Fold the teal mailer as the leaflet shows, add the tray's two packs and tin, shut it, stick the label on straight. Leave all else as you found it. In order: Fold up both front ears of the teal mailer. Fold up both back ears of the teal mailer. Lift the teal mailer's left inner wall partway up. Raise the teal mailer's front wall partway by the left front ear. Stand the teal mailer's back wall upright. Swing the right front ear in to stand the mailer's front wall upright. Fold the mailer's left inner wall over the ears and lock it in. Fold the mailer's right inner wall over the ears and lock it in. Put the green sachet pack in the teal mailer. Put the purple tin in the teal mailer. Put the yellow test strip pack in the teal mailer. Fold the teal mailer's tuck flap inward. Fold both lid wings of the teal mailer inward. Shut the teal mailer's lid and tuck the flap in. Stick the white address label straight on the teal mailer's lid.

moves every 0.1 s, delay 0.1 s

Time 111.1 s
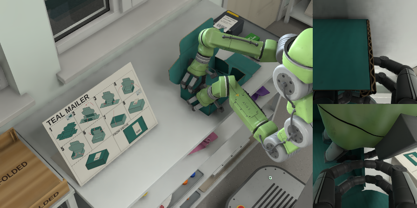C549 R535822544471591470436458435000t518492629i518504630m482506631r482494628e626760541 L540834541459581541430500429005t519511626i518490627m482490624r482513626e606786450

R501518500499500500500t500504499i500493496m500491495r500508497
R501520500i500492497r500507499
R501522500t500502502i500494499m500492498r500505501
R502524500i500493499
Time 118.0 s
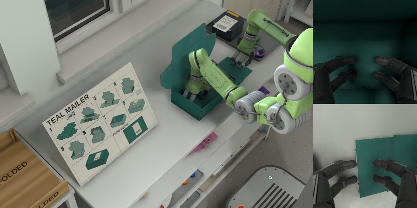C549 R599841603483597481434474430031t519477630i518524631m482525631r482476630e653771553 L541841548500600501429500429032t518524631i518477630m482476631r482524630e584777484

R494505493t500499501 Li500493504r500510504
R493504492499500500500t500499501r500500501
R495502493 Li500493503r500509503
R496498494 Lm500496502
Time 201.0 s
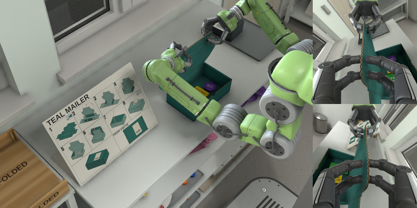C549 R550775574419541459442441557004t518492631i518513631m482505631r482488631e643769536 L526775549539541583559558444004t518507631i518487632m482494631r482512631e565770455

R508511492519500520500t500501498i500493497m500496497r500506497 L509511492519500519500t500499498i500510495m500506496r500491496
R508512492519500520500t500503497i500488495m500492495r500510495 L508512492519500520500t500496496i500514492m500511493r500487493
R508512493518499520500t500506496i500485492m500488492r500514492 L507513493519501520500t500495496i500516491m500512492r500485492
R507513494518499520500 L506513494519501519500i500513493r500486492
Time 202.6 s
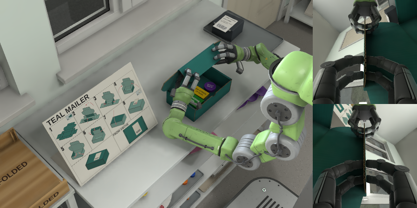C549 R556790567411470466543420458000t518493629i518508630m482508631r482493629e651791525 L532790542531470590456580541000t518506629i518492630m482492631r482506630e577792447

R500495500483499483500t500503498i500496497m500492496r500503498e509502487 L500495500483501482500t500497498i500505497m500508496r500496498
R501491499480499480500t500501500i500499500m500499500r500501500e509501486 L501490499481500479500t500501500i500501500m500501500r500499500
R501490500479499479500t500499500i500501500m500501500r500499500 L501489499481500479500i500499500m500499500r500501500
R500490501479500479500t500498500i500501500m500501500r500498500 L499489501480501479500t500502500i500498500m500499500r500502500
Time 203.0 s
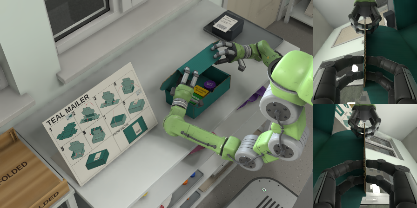C549 R556788567406485471522405478000t518493630i518509631m482509631r482493630e654791519 L532788543525485595477595521000t518507630i518491631m482491631r482507630e583789444

R498489502480500479500t500500499i500500499r500499499 L498489502480501479500t500500499i500500499r500501500
R497488502480500480500t500499499i500500499r500499500 L497488503481500479500t500501500i500499500r500501500
R497488502481500481500t500494500i500507499m500506499r500493500 L497488503482500480500t500506500i500494500m500493499r500507500
R497487503482499482500t500487502i500512500m500512499r500489501 L498488503482500482500t500511501i500489500m500488499r500511500
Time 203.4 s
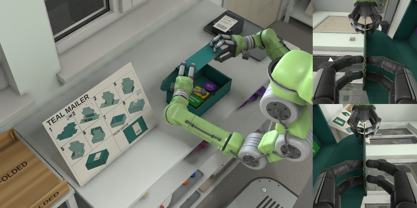C549 R555784568404506473492401508002t518491629i518510630m482510631r482491629e654787520 L531784544524506597508599492003t518509630i518490631m482489631r482508630e582785444

R500487504485499484500t500495501i500505500m500506499r500495501 L497488500484500484500t500505501i500496500m500495500r500505500
R505488505487500486500t500494500i500506501m500506500r500493501 L495488494487500486500t500506500i500494500m500494500r500507500
R514489507491500490500i500502500m500502500r500496500 L493488485492500490500t500503500i500497500m500498500r500504500
R525490509t500495500i500505500m500504500r500494500 L492489475496500496500t500506500i500495500m500496500r500506500
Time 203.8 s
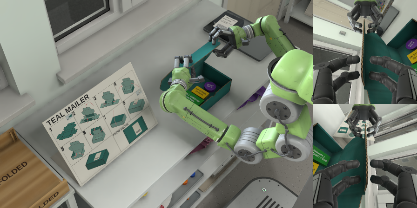C549 R556779571407521469470409529021t518481630i518519630m482519630r482482630e652783525 L529779542527521594530591471021t518518630i518482631m482481631r482518630e578781446

R529491511504496501500i500503500 L490491471501504505500t500503500i500497500m500498500
R526492515514490505500t500497500i500503500m500503500r500496500 L486492473504510515500t500503500i500497500m500497500r500504500
R519494519523484508500t500498500i500502500 L482495480506516523500i500498500
R512496521529480509500 L479497487508520529500
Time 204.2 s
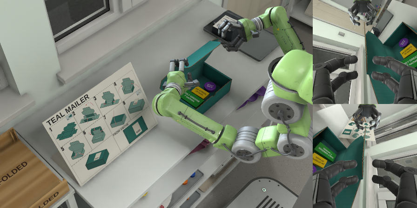C549 R568775576410523463470406514029t518477630i518523630m482523630r482477630e651781532 L524775531533523592515594471029t518523630i518477631m482477631r482523630e571779447

R507497521532478510500 L479497492509522532500
R506496520533477511500 L481496492509523533500
R507496517532477510500 L483496493509523533500
R506497516533478510500 L484498494509523534500
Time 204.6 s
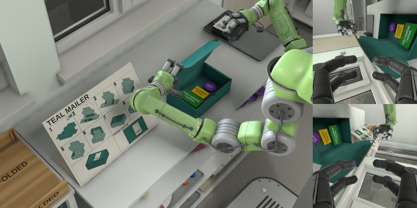C549 R571775585421531448490408461031t518476630i518524630m482524630r482476630e646773549 L515775527550531581462592488031t518523630i518477631m482476631r482524630e553773452

R503500514533478510500i500501500m500501500 L486500496509522533500t500501500i500499500m500499500
R501502513533478510500 L487501498509522533500
R499503512533478510500t500499500m500501500r500499500 L488503501508522533500t500502500i500499500m500499500r500501500e482481512
R497505511533478510500e493492508 L489505503508522533500i500499500e488480512
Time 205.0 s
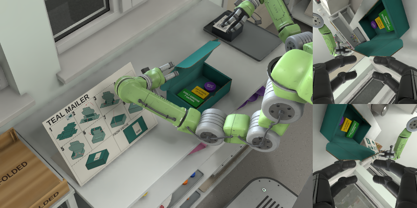C549 R572776592433548442522439424032t518476630i518524631m482524630r482476630e641765559 L509776526556547568424561520032t518524630i518476631m482476631r482524630e543765457

R495507509533478510500t500498500i500501500m500501500r500499500 L492507504509522534500i500499500m500499500r500502500
R493509506533477510500t500499500m500501500r500499500 L493508506509522534500i500499500r500501500
R493509505533478510500t500499500i500502500m500502500r500498500 L494509508509522533500t500501500i500498500m500498500r500502500
R492510505533478510500t500499500 L494510508509522533500r500501500
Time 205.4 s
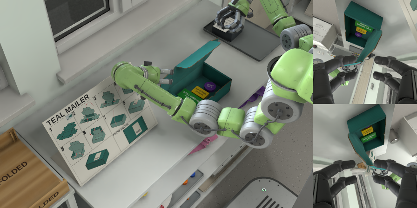C549 R570780596444565449556486419034t518474630i518525631m482525631r482475630e636764561 L504780528549565558417514554035t518525630i518475631m482475631r482526630e540764462

R494507504525483508500r500499500 L496508506507517526500
R498503501512492504500
L501500499501501503500
hold
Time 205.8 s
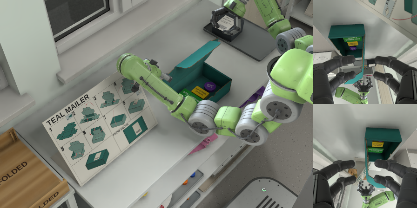C549 R567783598446574459571514431036t518474630i518527631m482527631r482473630e634767560 L502783530539574555429487569037t518526630i518473631m482473631r482526631e541768464

hold
hold
R496507494501500501500t500503500i500497500m500497500r500503500 L506507505501500501500t500498501i500503500m500503500r500497500
R491515489502500502500i500496499m500496499r500503499 L511515510t500497500i500504499m500504499r500497499
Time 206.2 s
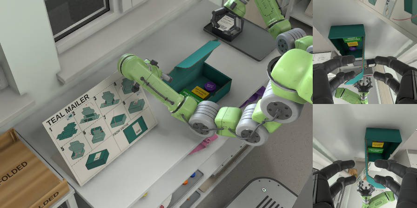C549 R567783597446574459571514431036t518474630i518527631m482527631r482473630e634768559 L502783530539574555429486569037t518526630i518473631m482473631r482526631e542770464

R490519487502500502500i500498500m500498500r500502500 L513518511502500502500i500502500m500502500r500498500
R491517488t500506500i500494500m500494500r500506500 L513517511502500502500t500493500i500505500m500506500r500494500
R492514489501500501500t500509500i500495500m500495500r500510500 L511514510t500491500i500505500m500505500r500490500
R492511491t500502500i500495500m500495500r500505500 L508511508t500498500i500505500m500505500r500495500
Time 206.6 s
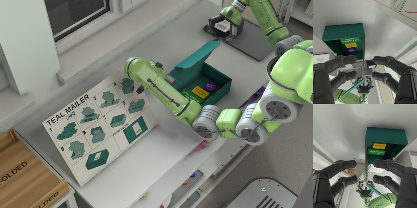C549 R562791592445574461571517432026t518480630i518521630m482521630r482478630e633775555 L508791536537573557429483569026t518520631i518478631m482478631r482521630e546776465

R493510493t500501500i500495500m500495500r500505500 L506510507t500499500i500505500m500505500r500495500
R494509494t500501500i500495500m500495500r500504500 L505509506t500499500i500505500m500505500r500495500
R497505496500502501500i500495500m500495500r500505500 L504505504501499500500i500505500m500505500
R500501498499505501500t500504500i500495500m500495500r500505500 L503501500501496500500t500497500i500505500m500505500r500495500
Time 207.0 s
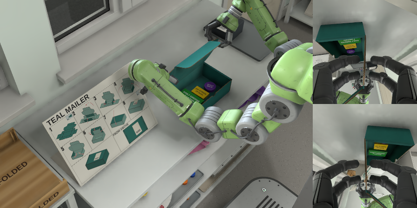C549 R559796590444573461571518432016t518483631i518515630m482515630r482485630e633777552 L510796539537573557429483568017t518517631i518484631m482484631r482514630e548778465

R504500496498513502500t500504500i500495500m500495500r500505500 L505500496502487499500t500496500i500505500m500505500r500495500
R506500493498522503500t500504500i500495500m500495500r500505500 L508501494503478498500t500496500i500505500m500505500r500495500
R507501491497526504500t500504500i500495500m500495500r500505500 L510500494504474497500t500496500i500505500m500505500r500495500
R506500490497526504500t500499500i500495500m500498500r500505500 L510500495505474497500t500501500i500505500m500505500r500495500
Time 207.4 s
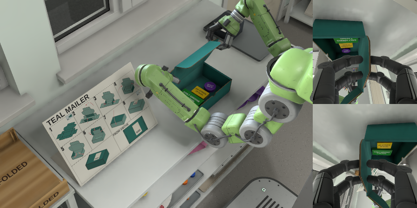C549 R560796588434571474551518416006t518487631i518510630m482510631r482491630e640785542 L511796538524571567415482549007t518513631i518490631m482490631r482508630e559786459

R504501491497526504500i500495500m500501500r500504500 L509501497505474497500i500505500m500500499r500499500
R502502491497526505500t500504497i500496497m500494497r500505497 L509502498504474497500t500495497i500505497m500506496r500495496
R501502490497526505500t500511494i500491493m500487492r500510492 L509502499504474497500t500489494i500509493m500512492r500489492
R500502489496527504500t500514492i500488490m500482488r500514489 L510502500505473496500t500486492i500512490m500518489r500485489
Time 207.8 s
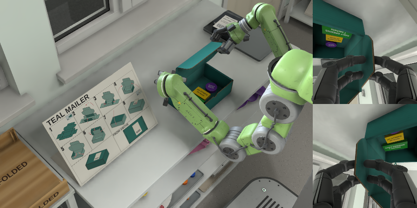C549 R562797586424565500514516402001t518487630i518504629m482510631r482494631e648792527 L514797537498565576402484511001t518513631i518496629m482490631r482507630e574792450

R500502490496527504500t500511494i500489492m500483489 L510501500505473496500t500489494
R499501490497526505500t500509495i500488492 L510501501505473497500t500491495
R498501490497526505500i500487492 L509501502504474497500i500513491r500485490
R497501491496526505500r500515490 L509501503504474497500
